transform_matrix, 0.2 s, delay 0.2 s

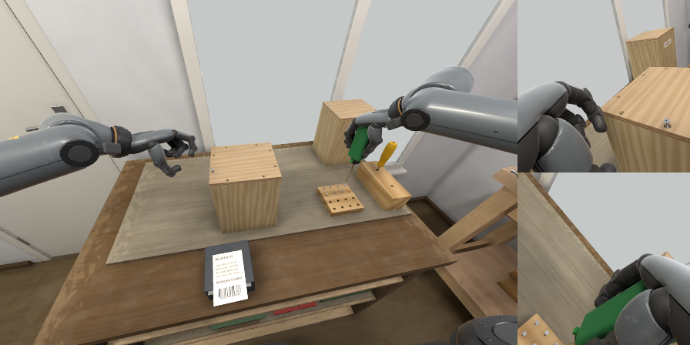R 545 -363 250, 3 -6 -100, 96 29 1, 35, tips 16 22 123, 26 73 125, 6 74 124, -15 74 121. L 539 126 253, -2 -46 -89, -82 52 -25, 20, tips 17 -21 108, 26 -72 109, 6 -44 75, -13 -40 67. Base. Head -8 43. Camera 133 -12 575, 73 -10 -68, -14 -99 0
right matrix: -0.289 0.957 0.026 0.545 0.955 0.290 -0.063 -0.363 -0.068 0.007 -0.998 0.250; gripper: 0.035; thumb: 0.016 0.022 0.123; index: 0.026 0.073 0.125; middle: 0.006 0.074 0.124; ring: -0.015 0.074 0.121
left matrix: -0.577 -0.816 -0.022 0.539 -0.720 0.521 -0.458 0.126 0.385 -0.249 -0.889 0.253; gripper: 0.020; thumb: 0.017 -0.021 0.108; index: 0.026 -0.072 0.109; middle: 0.006 -0.044 0.075; ring: -0.013 -0.040 0.067
base: 0.000 0.000 0.000
head: -0.137 0.749

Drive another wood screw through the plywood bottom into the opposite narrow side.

right matrix: -0.288 0.957 0.029 0.544 0.955 0.289 -0.064 -0.367 -0.069 0.009 -0.998 0.212; gripper: 0.021; thumb: 0.023 0.068 0.102; index: 0.024 0.044 0.115; middle: 0.006 0.058 0.119; ring: -0.015 0.067 0.120
left matrix: -0.577 -0.816 -0.021 0.539 -0.720 0.521 -0.458 0.126 0.385 -0.249 -0.888 0.253; index: 0.026 -0.071 0.109; ring: -0.013 -0.040 0.066
